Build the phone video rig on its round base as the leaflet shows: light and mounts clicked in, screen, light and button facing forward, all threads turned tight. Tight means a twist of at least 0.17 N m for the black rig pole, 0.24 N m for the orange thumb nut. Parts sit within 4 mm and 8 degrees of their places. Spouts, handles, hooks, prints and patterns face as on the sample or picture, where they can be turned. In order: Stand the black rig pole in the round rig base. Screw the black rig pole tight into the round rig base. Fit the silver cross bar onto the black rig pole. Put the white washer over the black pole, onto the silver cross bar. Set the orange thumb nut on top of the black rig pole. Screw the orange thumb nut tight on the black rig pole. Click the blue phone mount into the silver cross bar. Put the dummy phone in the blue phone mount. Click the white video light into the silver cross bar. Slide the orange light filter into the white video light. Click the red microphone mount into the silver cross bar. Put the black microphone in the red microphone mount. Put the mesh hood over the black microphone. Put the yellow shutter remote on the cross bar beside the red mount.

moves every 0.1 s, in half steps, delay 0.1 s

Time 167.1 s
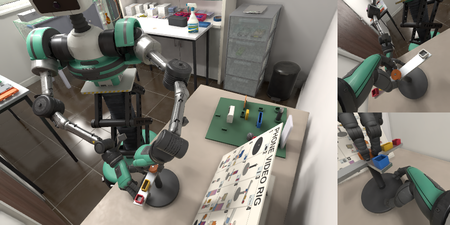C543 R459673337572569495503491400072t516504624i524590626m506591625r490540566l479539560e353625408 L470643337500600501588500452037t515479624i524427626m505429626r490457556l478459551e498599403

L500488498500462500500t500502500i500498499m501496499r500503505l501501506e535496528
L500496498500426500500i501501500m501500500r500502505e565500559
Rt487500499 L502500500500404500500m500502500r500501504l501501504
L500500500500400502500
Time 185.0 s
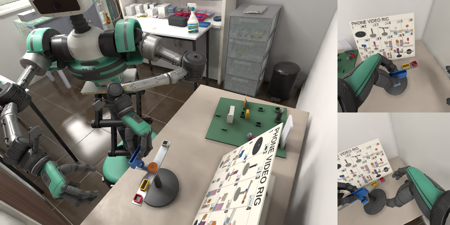C543 R429628319572564525533500406073t514503624i524590626m506591625r490540566l479539560e335600397 L458633343482586452407501537010t515467624i523442625m506441625r490457556l478458551e514602421

L500514502
L500516500
L500514500
L500510500
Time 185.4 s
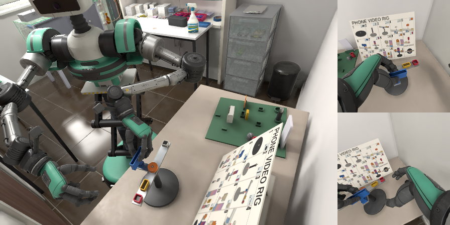C543 R429628319572564525533500406073t514503624i524590626m506591625r490540566l479539560e335600397 L458636343483586453407502537010t515467624i523442625m506442625r490457556l478458551e514603421

hold
hold
hold
L502506502t502478492i498512496m500509496
L502512502t503470487i497516493m499513493
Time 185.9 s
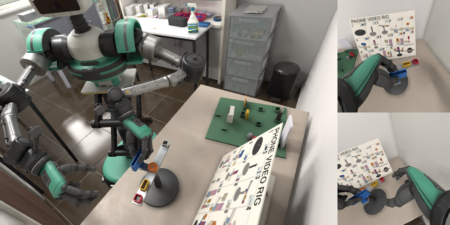C543 R429628318572564525533500406073t514503624i524590626m506591625r490540566l479539560e335600397 L458637343483586453407502537010t515467624i523442625m506442625r490457556l478458551e514604421

L502516500
L502518500t503470487m499513494
L502524500
L502528500
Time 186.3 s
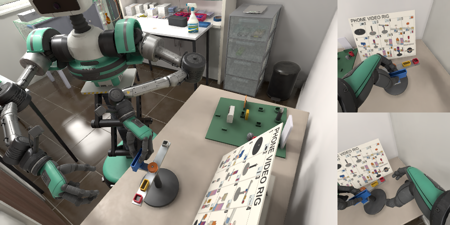C543 R428628319572564525533500406073t514503624i524590626m506591625r490540566l479539560e335600397 L458638343483586451407502537009t516466624i523442625m506442624r490457556l478458551e514604422

L502534498
L502538498
L502538498
hold
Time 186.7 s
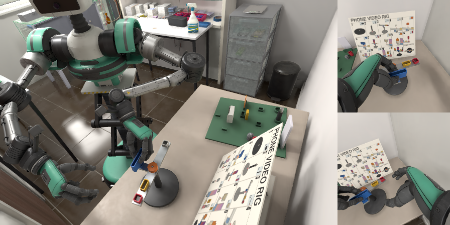C543 R428627319572564525533500406073t514503624i524590626m506591625r490540566l479539560e335600397 L458639344483585450407503537009t517466624i523442625m506442624r490457556l478458551e514604422

hold
L502528498
L502520498
L502512498
L502504498
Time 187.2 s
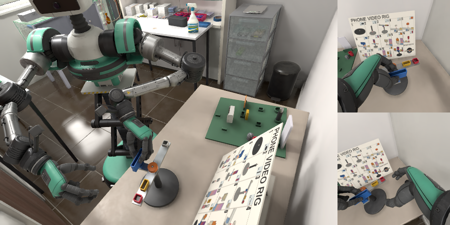C543 R428628319572564525533500406073t514503624i524590626m506591625r490540566l479539560e335600397 L458638344483585451407503537009t516466624i523442625m506442625r490457556l478458551e514604422

L502498498
L502492498
L502490500
L502492500t504470487i498516494m499514493
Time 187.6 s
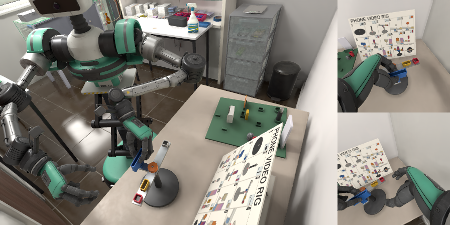C543 R429628318572564525533501406073t514503624i524590626m506591625r490540566l479539560e335600397 L458638343483587453407502537009t515466624i523442625m506442625r490457556l478458551e513604422

hold
hold
Lt502484495i499508497m500507497
L502492502t500499500i499500500m501500500
Lt500501500i500499500m500499500
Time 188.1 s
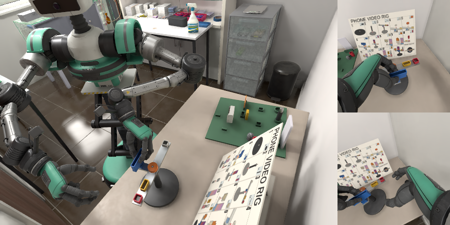C543 R429628318572564525533501406073t514503624i524590626m506591625r490540566l479539560e335600397 L458638343483586453407502537011t515468625i523442626m505442625r490457556l478458551e514604422

Li500498500m500498500
Lt501500499i500497500m500498500
Lt501501499i500497500m500497500
L500500500t500507500i500491500m500492500r500502503l501502502
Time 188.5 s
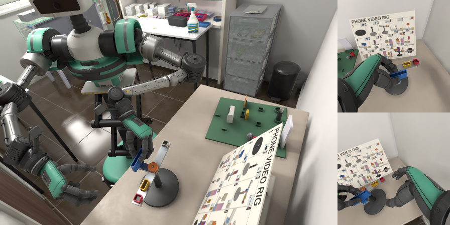C543 R429628319572564525533500406073t514503624i524590626m506591625r490540566l479539560e335600397 L458637344483586452407502537016t515470624i523439626m506439625r490457556l478458551e514604422

L502498500t500508500m500492500r500503504l501502503
L504486509t500505500m501494500r500502506l501502506
L507472516t500501500i501498500
L508460522
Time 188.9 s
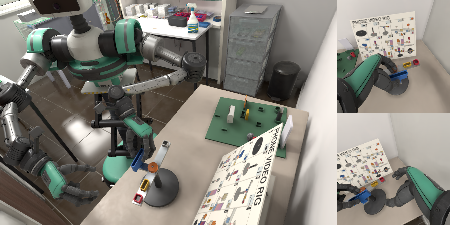C543 R429628318572564526533501406073t514503624i524590626m506591625r490540566l479539560e335600397 L459634345483586452407502537030t515476624i523431626m506431625r490460562l479461556e515603423

L511458523r500500502l500500502
L524474520r500500502l500500502
L542492513r500500502
L566504514r500500502l500500501
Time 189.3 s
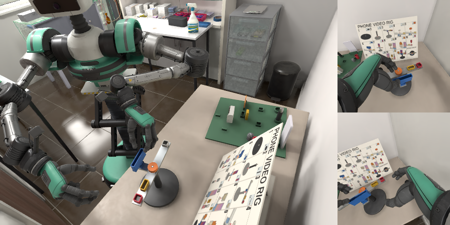C543 R429628318572564526533500406073t514503624i524590626m506591625r490540566l479539560e335600397 L464629349483586452407502537030t515476624i524431626m506431625r490460564l478461559e518599428

L588504519
L602504522502500498500
L606504523509500496500
L608502519518498494500
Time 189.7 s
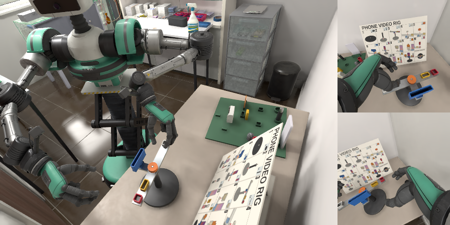C543 R429628319572564525533500406073t514503624i524590626m506591625r490540566l479539560e335600397 L483630353484588455407502537030t515476624i524431626m506431625r490460566l478461559e526587445

L608502519524498491500
L611502518529498490500
L610502520529498490500
L608502519529498490500
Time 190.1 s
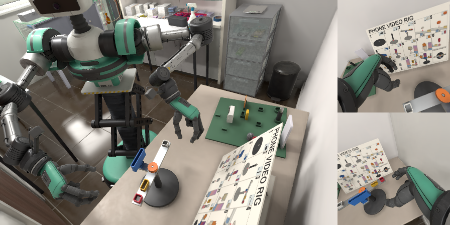C543 R429628318572564525533501406073t514503624i524590626m506591625r490540566l479539560e335600397 L506631356490595472407501537030t515476624i524431626m506431625r490460566l478461559e527579455

L608502519529498490500e501494516
L609504517529500490500
L609504517529500490500
L608506519529498490500
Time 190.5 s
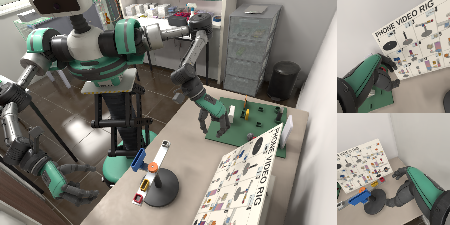C543 R429628319572564525533500406073t514503624i524590626m506591625r490540566l479539560e335600397 L528632361497600491407500537030t515476624i524431626m506431625r490460566l478461559e527578457

L608504519529498488500
L606504519529500488500
L606504519529500490500
L609506517527500489500
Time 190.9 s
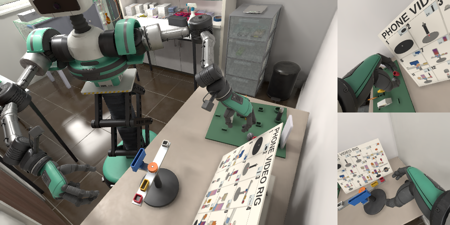C543 R429628319572564525533500406073t514503624i524590626m506591625r490540566l479539560e335600397 L550633365504599512407500536030t515476624i524431626m506431625r490460566l478461559e527579454

L609508517527498489500
L608508519518498492500
L608508521507500495500
L611506524
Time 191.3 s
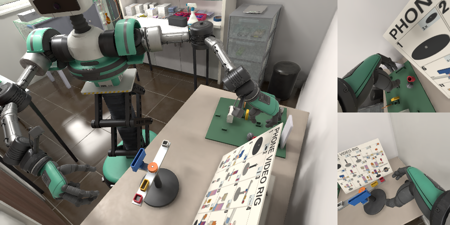C543 R429628318572564525533501406073t514503624i524590626m506591625r490540566l479539560e335600397 L573635369508596525406499535030t515476624i524431626m506431625r490460566l478461559e527583450

L609508524
L602512520
L591514515
L567516510
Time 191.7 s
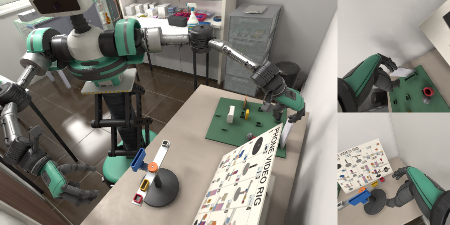C543 R429628319572564525533500406073t514503624i524590626m506591625r490540566l479539560e335600397 L594637373508597525407499535030t515476624i524431626m506431625r490460566l478461559e526587445

L541514507
L520508502
hold
hold
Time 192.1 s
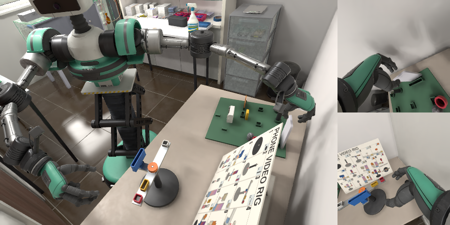C543 R429628318572564525533500406073t514503624i524590626m506591625r490540566l479539560e335600397 L600639374509597524407500536030t515476624i524431626m506431625r490460566l478461559e525589442

hold
hold
L502514502t500495500i500506500m500505500
L503528507
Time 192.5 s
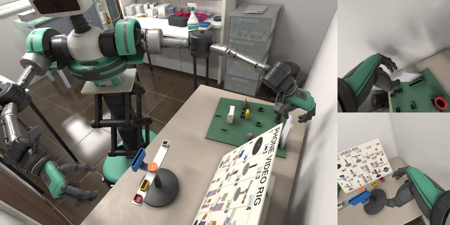C543 R429628318572564525533500406073t514503624i524590626m506591625r490540566l479539560e335600397 L600640374509597524407500536028t515475624i524432626m506432625r490460566l478461559e525589442

L502536509t500495500i500505500m500505500
L502530509t499500500m500501500
L501518504t501491497i499506498m500505498r500500499
Lt500499500i500501500m500501500r500500501
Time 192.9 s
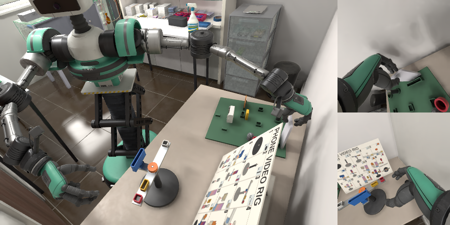C543 R429628319572564525533501406073t514503624i524590626m506591625r490540566l479539560e335600397 L600646376509597524407500536017t515470624i524439625m506437625r490460566l478461559e525590443

L500500500t501494499i499503499m500503499r500500499
Lt501487496i499506498m499507498r500499498l501500498
Lt500501501i500502500m500502500r500500501l501500500
Lt499504502i501497501m500502501r500500501
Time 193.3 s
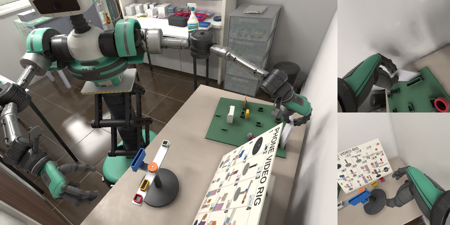C543 R429628318572564525533500406073t514503624i524590626m506591625r490540566l479539560e335600397 L601646376509597524407500536006t516462622i523442624m506442624r490459565l479461558e525590443

Lt499503501i500498501m500498501
Lt500493498i500503499m500503499r500500498l500500499
Lt501486496i499507498m500506498r500500497l500500497
Lt500498501i500504501m500504501r500500501l500500501
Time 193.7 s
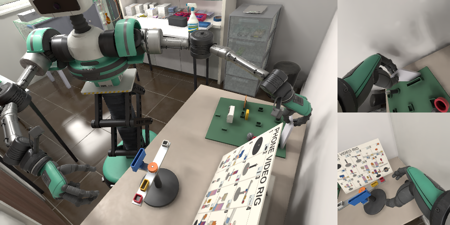C543 R429628318572564525533500406073t514503624i524590626m506591625r490540566l479539560e335600397 L601646375509597524407500536005t515462623i523443625m506443624r490460564l479461558e525590443

Lt500502500i500499500m500499500r500500502
Lt501496499i500501499m500501499r500499500l500500501
Lt501489496i499503498m500503497r500500497l501500497
Lt501489496i499504498m500505497r500500497l501500497
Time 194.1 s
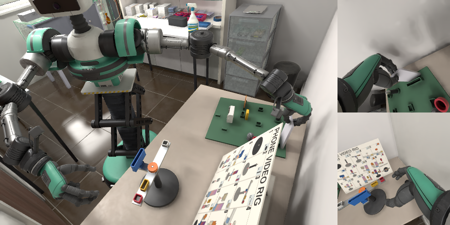C543 R429628318572564525533500406073t514503624i524590626m506591625r490540566l479539560e335600397 L601646376509597524407500536005t516462623i523442625m506443624r490459564l479461558e525590443

L500498500t501489496i499506498m499506497r500500497
L500490500t501490497m499506498r500500497l501500498
L500480500l500500498
L500472502m500505498r500500497l500500498
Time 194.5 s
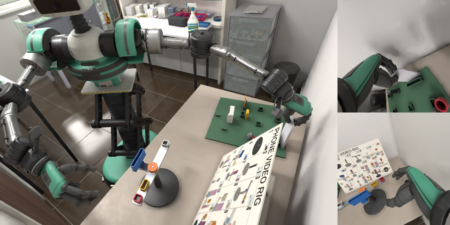C543 R429628318572564525533501406073t514503624i524590626m506591625r490540566l479539560e335600397 L601645375509597524407500536004t516462623i523443625m506444624r490460561l479461555e525589443

L498472502500502500500m500505498l500500498
L496470501500506500500t500489496r500499497l500499498
L492468498500512500500
L482460496500522500500
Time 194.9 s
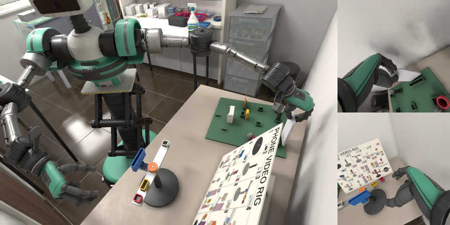C543 R429628318572564525533501406073t514503624i524590626m506591625r490540566l479539560e335600397 L600639375510597524408500540004t515462623i523443625m506443625r490459558l479460553e526587445

L471454494500532500500i499506498r499499499l500499499
L459450493500538500500
L449454491500540500500e504462550
L443458490500540500500r500499499l500499499
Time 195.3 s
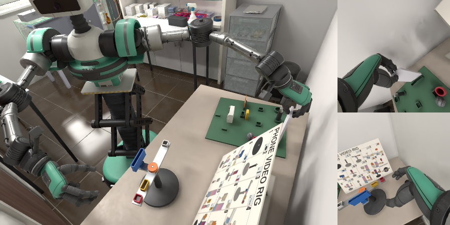C543 R429628318572564526533501406073t514503624i524590626m506591625r490540566l479539560e335600397 L593630374516596521421500561004t515462623i523443625m506443625r490458557l478459552e527579455

L439462487498540500500
L437468488500540502500
L437470487500540502500
L437470487500540502500
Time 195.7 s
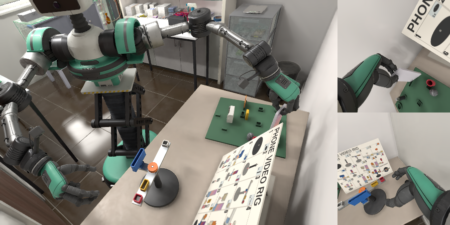C543 R429628319572564526533501406073t514503624i524590626m506591625r490540566l479539560e335600398 L580624371521597515441500581004t515462623i523443625m506443625r490458556l478458551e526573463

L437470487500540500500
L435472486500538500500
L434474486500540502500
L435476486500540502500
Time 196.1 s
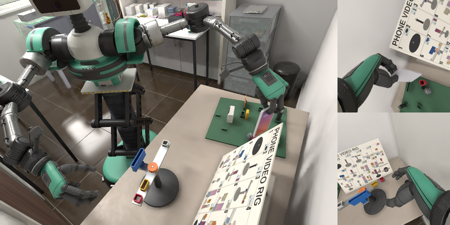C543 R429628318572564526533501406073t514503624i524590626m506591625r490540566l479539560e335600398 L567619368525597509465500594004t515462623i523443625m506443625r490458556l478458551e525571468

L435478486500540502500
L435478486500540500500
L434478486500540500500
L434480486500540502500
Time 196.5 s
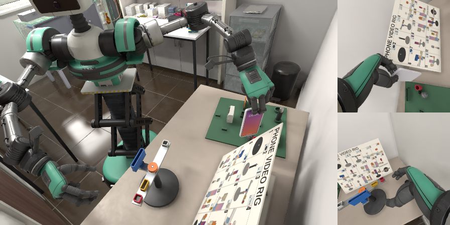C543 R429628318572564526533501406073t514503624i524590626m506591625r490540566l479539560e335600398 L554614365526597502493500600004t515462623i523443625m506443625r490458556l478458551e525570471

L435480486500538502500
L435482486500540500500
L434482486500540500500
L434482486500540502500
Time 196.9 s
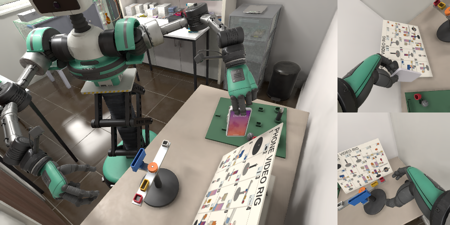C543 R429628318572564525533501406073t514503624i524590626m506591625r490540566l479539560e335600398 L541611362525597494521500598004t515462623i523443625m506443625r490458556l478458551e525572471

L434482486500540502500
L435482486500540500500
L435484486500540500500
L435484486500538500500
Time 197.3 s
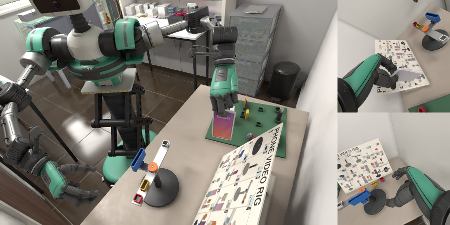C543 R429628318572564525533501406073t514503624i524590626m506591625r490540566l479539560e335600398 L527608359523597487548500588004t515462623i523443625m506443625r490458556l478458551e526574467

L434484486500540502500
L434486486502540502500
L435486486502540500500
L435486486500540500500
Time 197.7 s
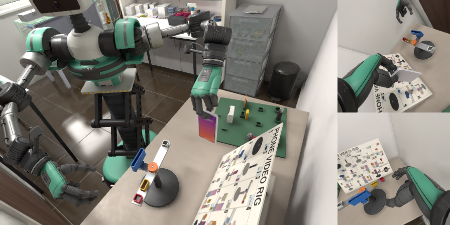C543 R429628318572564525533501406073t514503624i524590626m506591625r490540566l479539560e335600397 L514605356518597482570500571004t515462623i523443625m506443625r490458556l478458551e527577461

L435486486500540500500
L434486486500538500500
L434488486502538500500
L434488486500540502500
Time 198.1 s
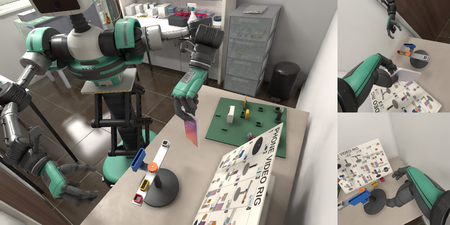C543 R429628318572564525533500406073t514503624i524590626m506591625r490540566l479539560e335600397 L500603353512597478587500549004t515462623i523443625m506443625r490458556l478458551e527581451

L434488484500540502500
L436488484500540500500
L436488484502540500500
L434490486502540500500
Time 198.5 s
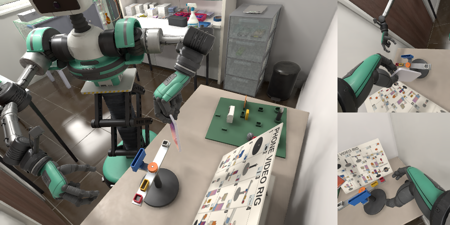C543 R429628318572564525533500406073t514503624i524590626m506591625r490540566l479539560e335600397 L487601350505597476597500522004t515462623i523443625m506443625r490458556l478458551e524585438

L434490484500540500500
L434492484500540500500
L434492484500538500500
L434494484500538500500e464506437
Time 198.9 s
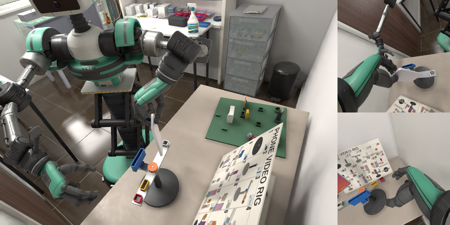C543 R429628318572564525533501406073t514503624i524590626m506591625r490540566l479539560e335600397 L473599346498597476600501494004t515462623i523443625m506443625r490458556l478458551e518589424

L436496484500538500500e462500439
L439496487500538500500e461500444
L445498488500534500500
L461502492500524500500
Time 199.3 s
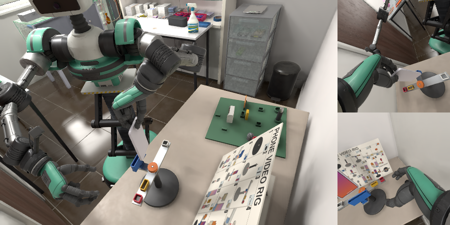C543 R429628318572564525533500406073t514503624i524590626m506591625r490540566l479539560e335600397 L461599344492597477595501469004t515462623i523443625m506443625r490458556l478458551e510589413

L477506495500514500500
L490504498
L498500500500502500500
L500498502
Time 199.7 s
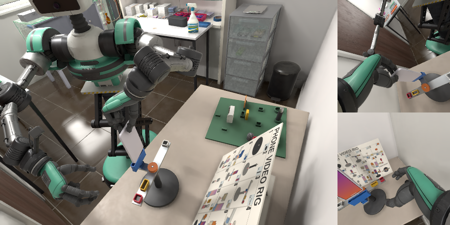C543 R429628318572564526533501406073t514503624i524590626m506591625r490540566l479539560e335600397 L458600343490597478593501463004t515462623i523443625m506443625r490458556l478458551e507589410

hold
hold
hold
hold
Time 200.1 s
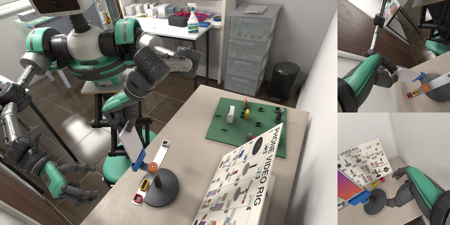C543 R429628318572564525533501406073t514503624i524590626m506591625r490540566l479539560e335600397 L458600343490597478593501462004t515462623i523443625m506443625r490458556l478458551e507589410

L502500500499502504500
L502502500498504508500
L504502501500504508500
L504502501501504506500
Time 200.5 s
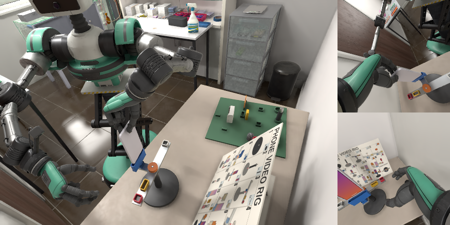C543 R429628318572564525533501406073t514503624i524590626m506591625r490540566l479539560e335600397 L458600343486597478592504461004t515462623i523443625m506443625r490458556l478458551e508590411

hold
L500500502500502502500
hold
hold
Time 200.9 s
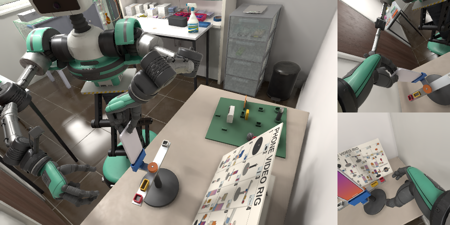C543 R429628318572564525533501406073t514503624i524590626m506591625r490540566l479539560e335600397 L458601343484596478591506459004t515462623i523443625m506443625r490458556l478458551e508591411

hold
hold
hold
L498498500
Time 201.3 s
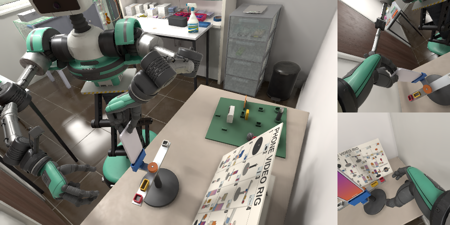C543 R429628318572564525533501406073t514503624i524590626m506591625r490540566l479539560e335600397 L458601343484596478591506459004t515462623i523443625m506443625r490458556l478458551e508591411

L497500497500498500500
L498506498
L500512500t501488496
L500514502
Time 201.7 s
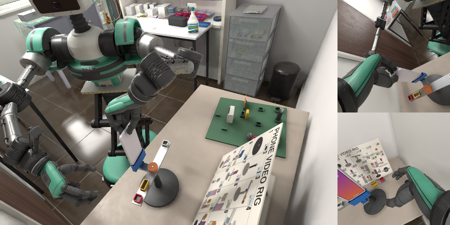C543 R429628318572564525533501406073t514503624i524590626m506591625r490540566l479539560e335600397 L458602342484596478591506460004t515462623i523443625m506443625r490458556l478458551e508591411

L500514502
hold
L500504500
hold
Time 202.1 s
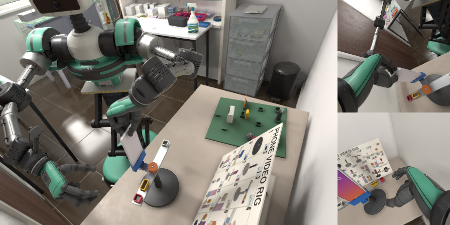C543 R429628319572564525533500406073t514503624i524590626m506591625r490540566l479539560e335600397 L458604343484596478591506460004t515461623i523443625m506443625r490458556l478458551e508592411

hold
L500508500t502482492i498509497m499508496
L500516500t503478490i498511496m499510495
L500522500t503477490m499511495r500499500
L500524500t503478490i498512495
L500522500
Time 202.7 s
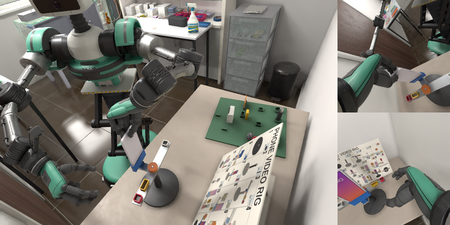C543 R429628319572564525533500406073t514503624i524590626m506591625r490540566l479539560e335600397 L458606343484596478591506460003t515460623i523443625m506443625r490457556l478458551e509593412

L500522500
L500522500
L500520500
L500508500
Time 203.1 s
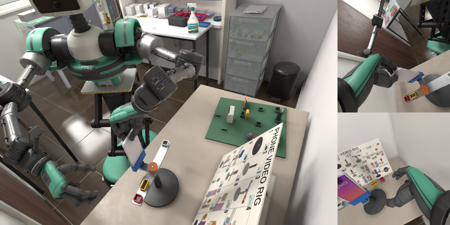C543 R429628319572564525533500406073t514503624i524590626m506591625r490540566l479539560e335600397 L458610343484596478591506460002t515460623i523443625m505443625r490457556l478458551e509594413

L500500498
L501498496
hold
hold
